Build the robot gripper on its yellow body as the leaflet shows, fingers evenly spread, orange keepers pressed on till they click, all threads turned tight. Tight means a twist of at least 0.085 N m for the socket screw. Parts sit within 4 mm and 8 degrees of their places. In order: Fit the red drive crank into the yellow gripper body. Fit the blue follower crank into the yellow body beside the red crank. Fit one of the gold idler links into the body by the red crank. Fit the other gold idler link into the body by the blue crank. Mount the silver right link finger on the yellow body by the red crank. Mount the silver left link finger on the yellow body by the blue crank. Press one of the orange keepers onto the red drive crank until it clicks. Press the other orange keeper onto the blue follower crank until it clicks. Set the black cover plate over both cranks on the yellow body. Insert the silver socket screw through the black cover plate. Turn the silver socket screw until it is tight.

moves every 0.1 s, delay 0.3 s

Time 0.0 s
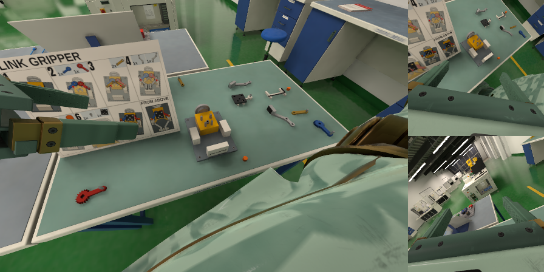C556 R557491363462506592587537533110e620546303 L466538284542573554584492446110e382534238

hold
R500497499 L500497499e500494497
R501490498e498493503 L501490498e499483492
R501481497e497487504 L501482498e500474488
R501475497501500500500e498479502 L501475498501500500500e501470487
R500472498e500474501 L500472499e502469488
R500476500e500477500 L500477500e502475491
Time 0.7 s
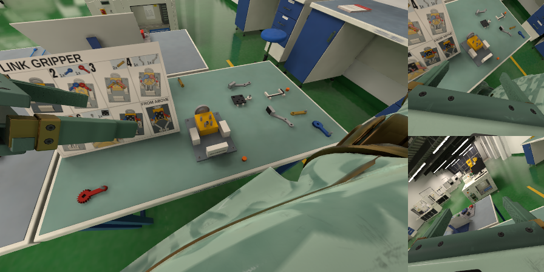C556 R557490363462506592587538533110e620547304 L465537285542573554584492446110e382532237

R499480501e500480499 L499480500e502478492
R499482500e500482499 L499481500e502480493
R499482499e500483499 L500483500e502481494
R499484500e499484499 L500485500e502482494
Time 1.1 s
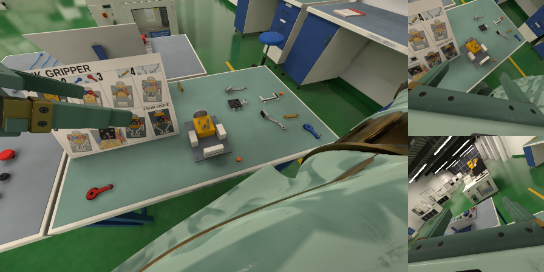C556 R555489366462506592587537533110e617546308 L464536288542573554584492446110e380529236

R499490502e498490500 L499489501500500500500e501486494
R499497501499499500500e498498501
hold
R500500500500500500500
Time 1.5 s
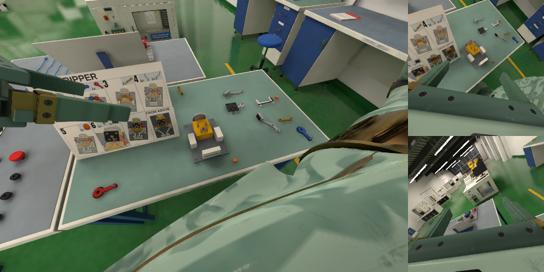C556 R553490369463506593587537533110e615547311 L462537291542573554584492446110e379529236

hold
hold
R495511510498498502460 L488504508502494503460
R488526523495495504460 L473511518504488505460
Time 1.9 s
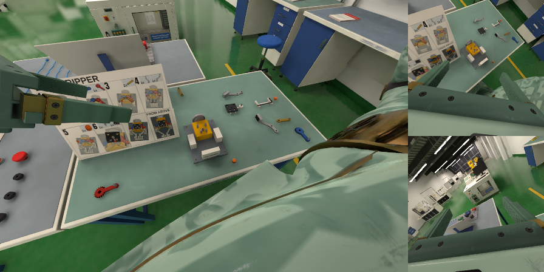C556 R552492370462507592587537533110e615548311 L461539292542573554584492446110e379529235

R480542532493492506460 L456517527506482508460
R472552535492489507473 L444521530507478511474
R465555531492489506500 L442519525508477512500
R460556524492489504500 L442516519509478512500
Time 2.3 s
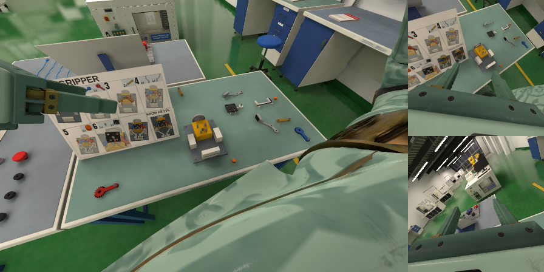C556 R549500377457510590583542535070e613551312 L453542297531572562590498457069e378530233

R453556515492488501500 L437514514510478513500
R448554508491488497500 L432514510510477514500
R447551501490489491500e484497518 L432511505511477514500
R452548495489491485500e481492522 L435508499512478514500
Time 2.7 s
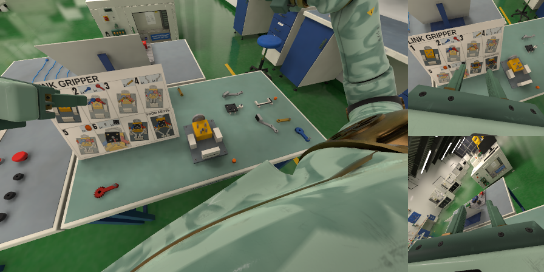C556 R533524390442517580573553542044e608563313 L428550308496566575598518489044e375535227

R462547490488494479500 L438505493513479514500
R476544487487499475500 L441502488514481514500
R489543485487504473500 L441500482516483515500
R499541483488507472500 L443499477518484515500
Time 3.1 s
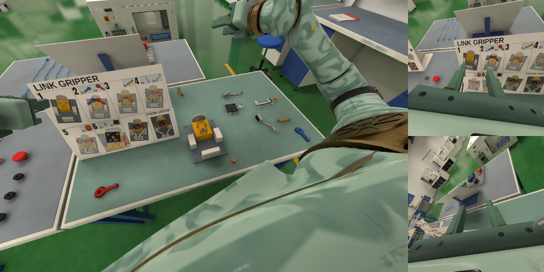C556 R512547390436539567576548544044e601564320 L399554309459549577590536525044e373542217

R506541480491504472500 L448498473521488514500
R513543479493499473500e494486508 L453499472523493510500
R527546480492492478500e512488496 L460504477524503501500
R538545481490489484500 L467510485523513492500
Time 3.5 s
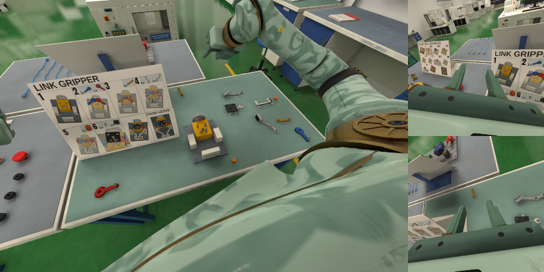C556 R508566384463572560592521532044e591557330 L374554302433519572572542555044e372548204

R534536482490491492500 L478514494516519482500
R524524486491495498500 L485516502509522475500
R512512493 L489512506505522470500
R503503498498499500500 L492507504503520469500
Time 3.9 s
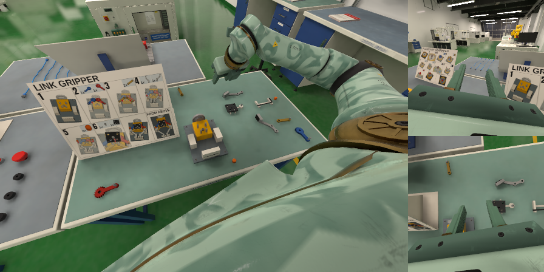C556 R520586376481586547591498542044e596553328 L358557294440497580578519560044e374547183

L495502500501516475500
R500499500 L497498498500511482500
L498497497500509485500
L499497497500509486500
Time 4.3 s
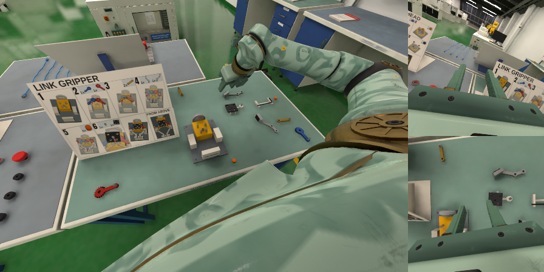C556 R524590373480589540589500545044e602551324 L354562296468511594592478534044e377542174

L498497496500507488500
L497497495499505491500e500492498
Re500499501 L496498493498504493500e500489498
L496499493498503494500e500492498
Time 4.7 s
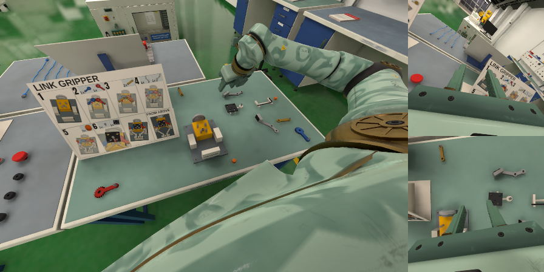C556 R524590373480589540589500545044e601551324 L353561294485516597588458521044e377540172

L496499492498503494500
L496500493498503494500
L496501493498503494500
L497500494498503494500
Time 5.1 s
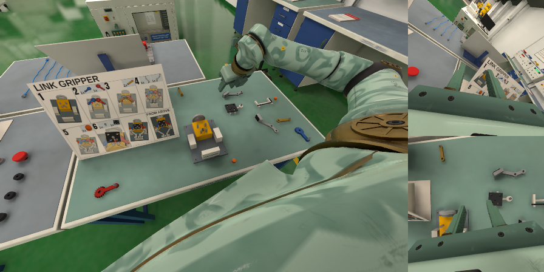C556 R524590373480589540589500545044e601551324 L351561292492520598584449517044e377537171

L497499494498503494500
L494504486495503493500
L486517469487502492500
L479528454480500492500
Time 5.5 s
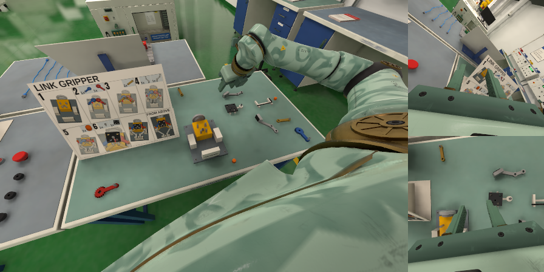C556 R524590373480589540589500545044e601551324 L350561289498524597580442516044e378536170

L479534447476498496500
L484534446474497500500e510507483
L488530445473495503500e511508483
L491524442473493504500e512508482
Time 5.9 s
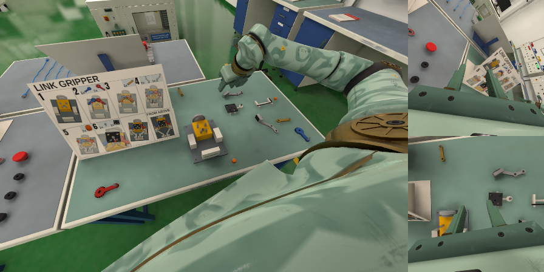C556 R524590373480589540589500545044e602551324 L342572271503548587573439531044e381538164

L494518439473491504500
L497512437473488505500
L501505440476486505500
L504499442479482505500e519501479
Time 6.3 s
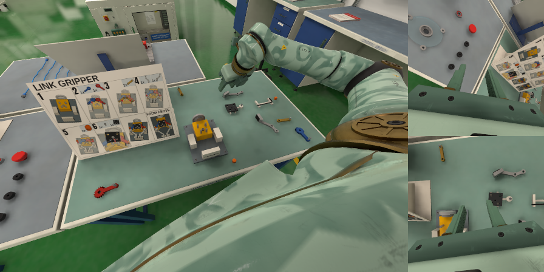C556 R524590373480589540589500545044e602551324 L338582249494575565571458556044e385540157

L507494444482478505500e519502479
L510490448486474506500
L513488453491471507500
L514487462495473507500
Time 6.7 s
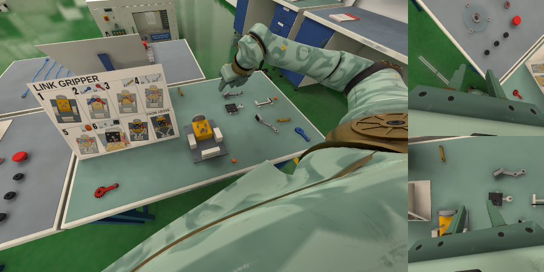C556 R524590373480589540589500545044e601551324 L338584223475591533556486582044e393541148

L512490474497479505500
L507495486499487503500
L503498495
hold
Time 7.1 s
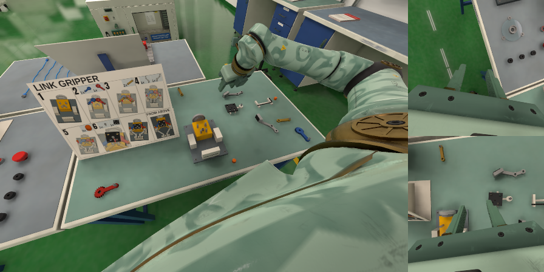C556 R524590373480589540589500545044e601551324 L344579204457590509519499598044e403541139

hold
R490501491500498500500 L501500500500500500500
R477503482499495499500
R463504476499492498500
R453505474499489498500
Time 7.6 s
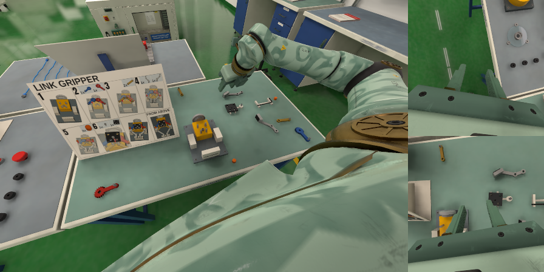C556 R524590373480589540589500545044e601552325 L345578202455589505511500599044e405540137

R448505471499486498500
R449505470499485498500
R451505467500484498500e459503516
R453505465501483499500e462494515
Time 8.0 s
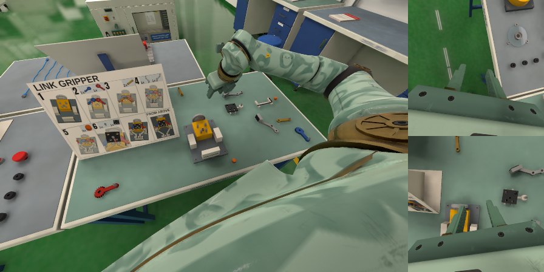C556 R509592364477590537584499555044e591556330 L345578202455589505511500599044e405540137

R455504463502482500500e463493512
R457504461503482500500e462495509 Le500504501
R459505459503482500500e462492508
R461505456503481501500e461494505
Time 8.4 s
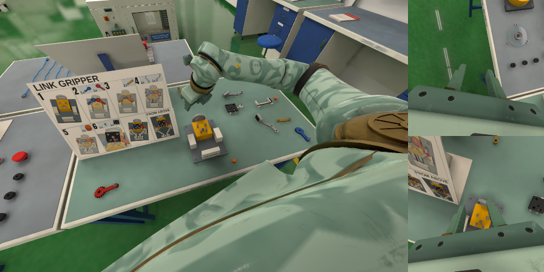C556 R487595350472591531568496573044e573558337 L345578202455589505511500599044e405540137

R464505454502480501500e462500502
R465505453501479500500e461497500 L500499500
R462505456499478499500e458496497
R458505460498479500500
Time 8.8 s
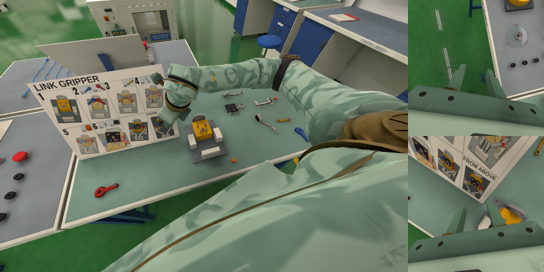C556 R468597332465590527545491589044e555555341 L345578202455589505511500599044e405541137

R456506461496479500500
R455505462495479501500
R455505463494480502500
R456506463494481503500
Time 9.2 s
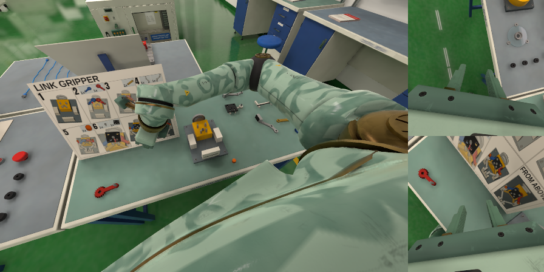C556 R451600313459590514515491598044e537555339 L345578202455589505511500599044e405541137

R456509463495482505500
R458515465496484506500
R462526469497486506500
R469534474498489505500
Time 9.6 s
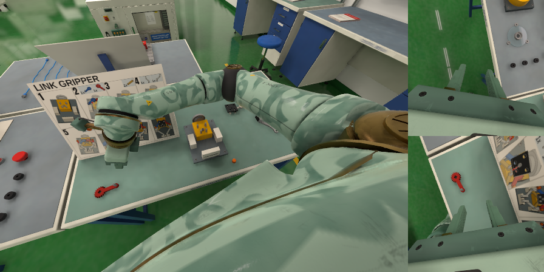C556 R431603296457590494484498599044e519559332 L345578202455589505511500599044e405541137

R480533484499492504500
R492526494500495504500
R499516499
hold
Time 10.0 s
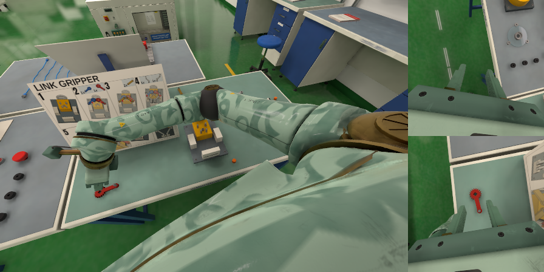C556 R413616281454586480461501592044e505568319 L345578202455589505511500599044e405541137

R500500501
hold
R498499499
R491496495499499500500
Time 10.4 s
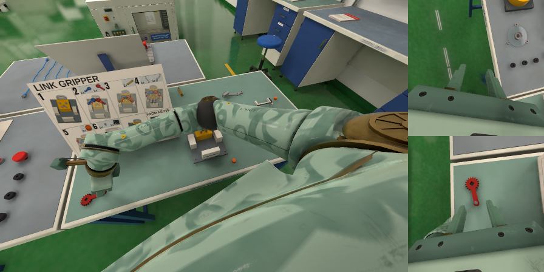C556 R412621281452585479458499591044e506571317 L345578202455589505511500599044e405541137

R482494491499498501500
R480499490499498501500
R483504491
R490504495
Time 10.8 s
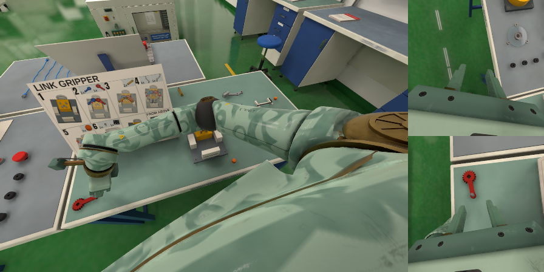C556 R410621280452585478458500591044e504571316 L345578202455589505511500599044e405541137

hold
hold
hold
hold
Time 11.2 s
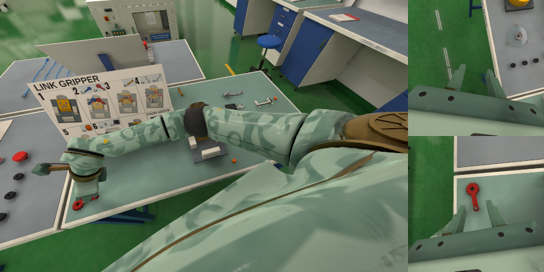C556 R403621276452584476456501590044e498570310 L345578202455589505511500599044e405541137

R495496496
R489493492500500501500
R488498491
R490504492
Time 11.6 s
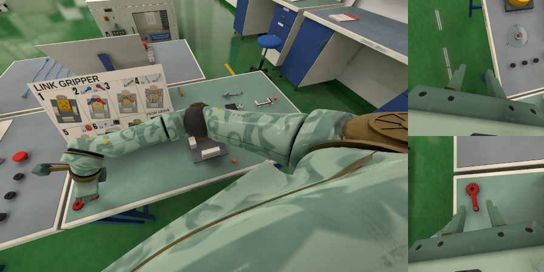C556 R402621276452584476456500590044e497570309 L345578202455589505511500599044e405541137

hold
R499501499
hold
hold
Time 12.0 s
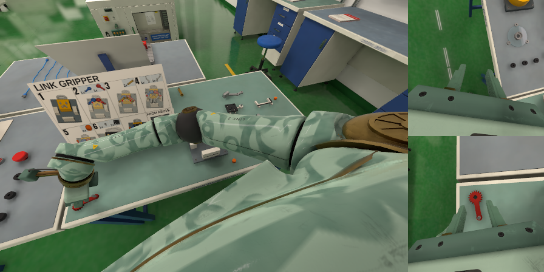C556 R398621273451584476456500590044e494569306 L345578202455589505511500599044e405541137

R500509499500500501480
R500519499
R500520499
R500516500
R500509500
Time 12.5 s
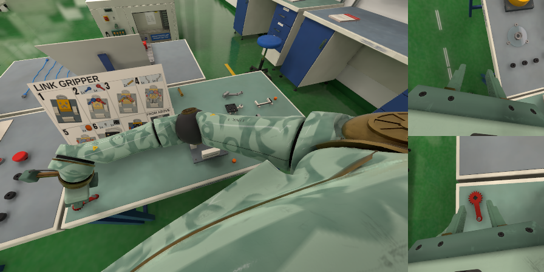C556 R398623272451584476456500590044e494570305 L345578202455589505511500599044e405541137

R501505500
hold
hold
R500499500500500500476
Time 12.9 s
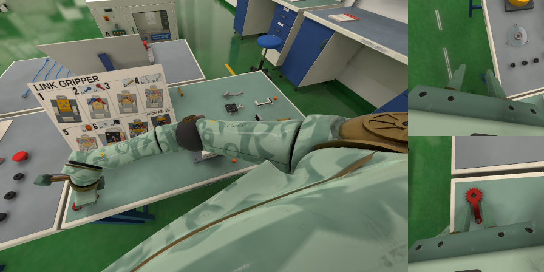C556 R398630272451584476456500590024e494574302 L345578202455589505511500599044e405541137

hold
hold
hold
hold
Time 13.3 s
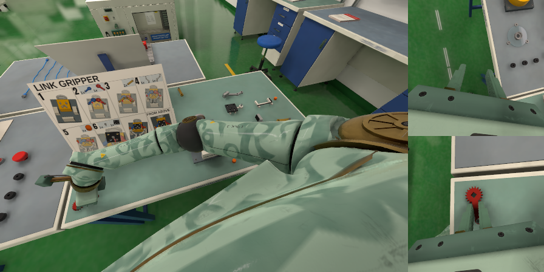C556 R398631272451584476456500590012e494574302 L345578202455589505511500599044e405541137

hold
R500492500
R501483500
R502473501500501499500e500491510
R504463503501502499500e501486514
R513457508501504499500
R524456514501506498500
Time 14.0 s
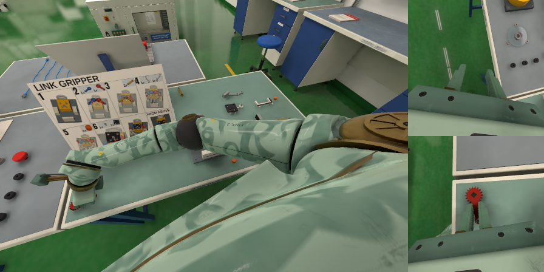C556 R398627272451584476456500590012e494572303 L345578202455589505511500599044e405541137

R535466522503508498500
R543477528504510497500
R547488531505511497500
R548496532506511497500
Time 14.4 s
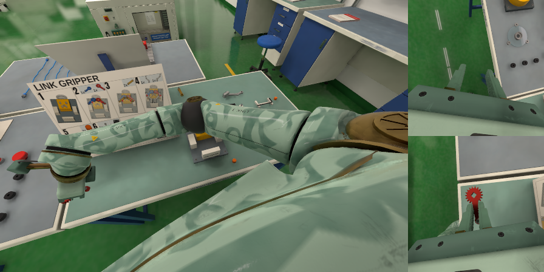C556 R404609276450584481462499592012e498565313 L345578202455589505511500599044e405541137

R549499533506512497500
R549501532506513497500
R550501533505513497500
R549501533503513498500e542497517
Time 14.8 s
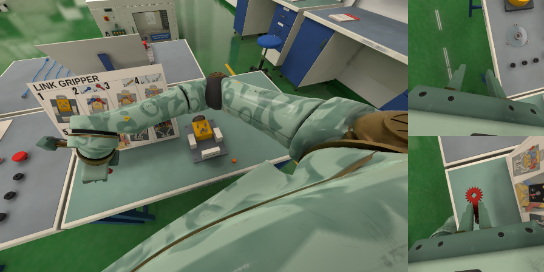C556 R423602289450587495477492597012e512559328 L345578202455589505511500599044e405541137

R548501534501513499500
R545501536500513499500
R539501542498512500500
R533501547497512502500
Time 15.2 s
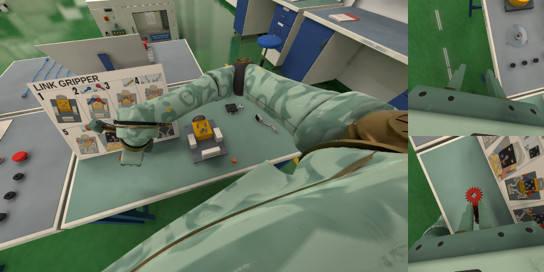C556 R447602304453588512499486599012e535556339 L345578202455589505511500599044e405541137

R532501549496511503500
R535501548496510504500
R539501543496509504500
R542501539496508504500
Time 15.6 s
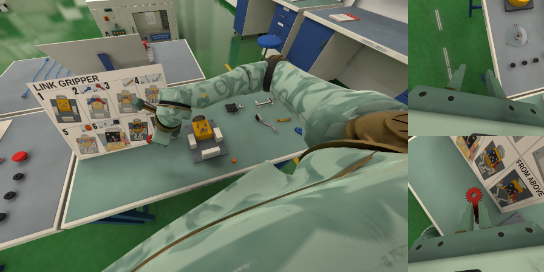C556 R462602320454587517515489598012e552556341 L345578202455589505511500599044e405541137

R547502530497507504500
R552504520498506504500
R555509512499506503500
R552514505500505502500
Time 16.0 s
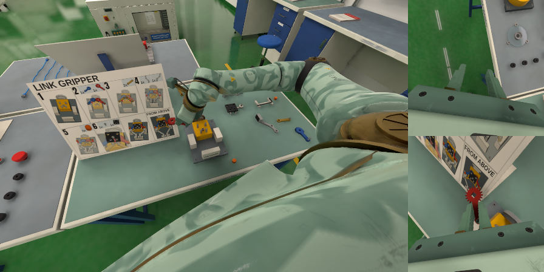C556 R481603342451585518530497595012e583555335 L345578202455589505511500599044e405541137

R538517498500503501500
R522516493499502501500
R509510495
hold
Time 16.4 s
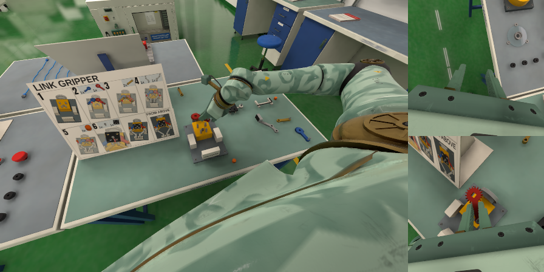C556 R502607346449584521537499593012e600551325 L345578202455589505511500599044e405541137

hold
R500500499
R501500499
R503502500500501500500
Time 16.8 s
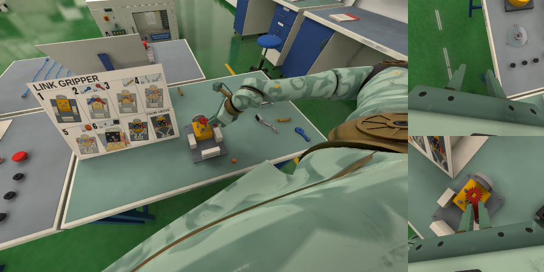C556 R508611344449583521538500592012e605549321 L345578202455589505511500599044e405541137

R505503500500502500500
R504503500
R502502500
hold
hold
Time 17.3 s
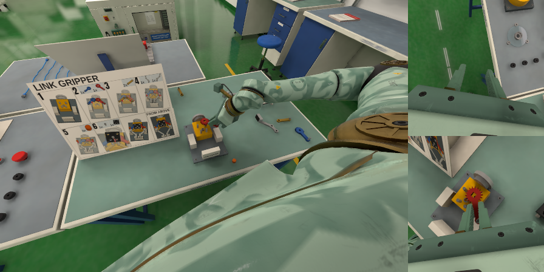C556 R509612344449583522540500592012e606549321 L345578202455589505511500599044e405541137

hold
R500501499
R500503499
R500504500
R500503500
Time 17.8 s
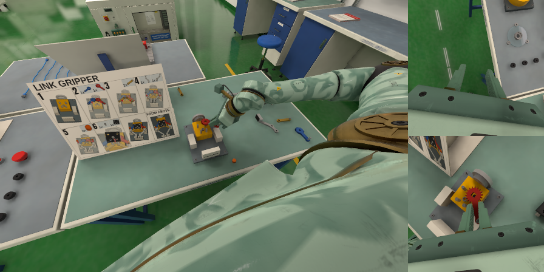C556 R509613344449583522540500592012e606549321 L345578202455589505511500599044e405541137

R500504500501501500500
R500505500
R500505499500500500500
R500505500
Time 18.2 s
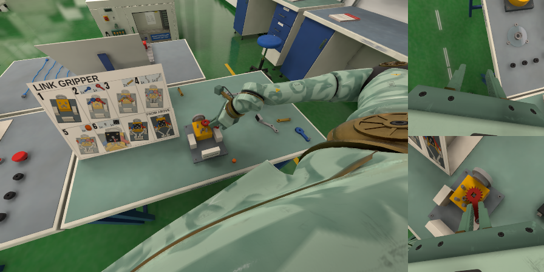C556 R509614344449583522540500592012e606550321 L345578202455589505511500599044e405541137

R500505500
R500505499
R500506500
R500504500
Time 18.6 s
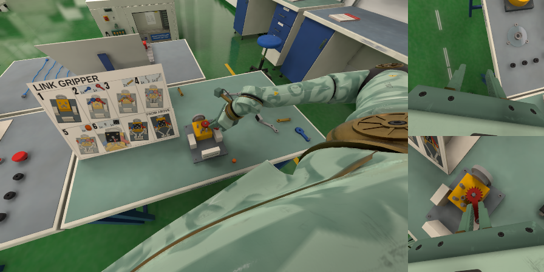C556 R509617344449583523541500591012e605551321 L345578202455589505511500599044e405541137

R500503500
hold
hold
R500502500500500500510
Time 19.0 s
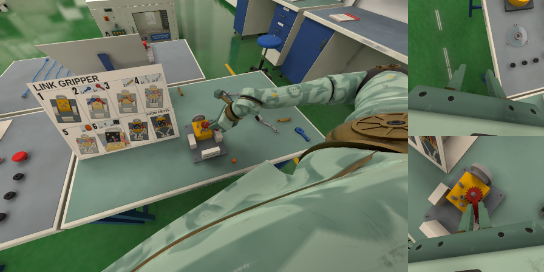C556 R509618344450583523540500591012e605552321 L345578202455589505511500599044e405541137

R500502500500500500506
hold
hold
hold
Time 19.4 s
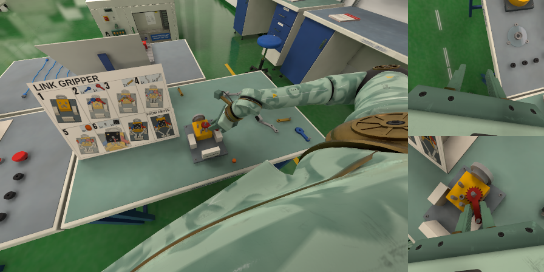C556 R509619344450583523541500591021e605552321 L345578202455589505511500599044e405541137

hold
R500495500
R500488499
R500479500
R502473501
R509476508499502499500
